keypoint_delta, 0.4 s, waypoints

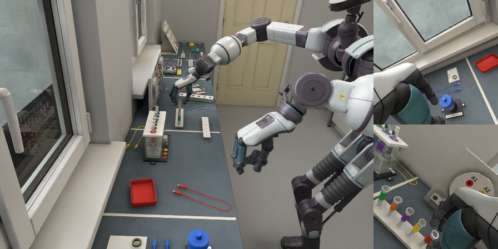R -9 689 1549, -11 99 4, -98 -10 -19, 31, tips 21 32 153, 34 84 155, 9 83 154. L 188 470 636, 0 100 -1, 96 0 28, 15, tips 22 -34 153, 23 -83 155, 9 -54 93. Base. Camera 777, 2 48 88, 100 -4 0

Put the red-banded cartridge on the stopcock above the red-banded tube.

R500511501496500497504500499t500500500i500500499m500500500 L500500500504499501495499499t500500500i500500500m500500500 B500500500
